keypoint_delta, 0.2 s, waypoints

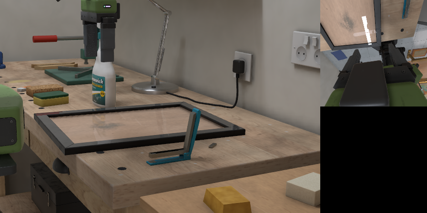R -136 154 1199, 0 100 0, 48 0 -88, 85. Camera 369, 0 22 97, 100 -2 0

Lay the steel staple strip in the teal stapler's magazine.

R542521501515501461486501537
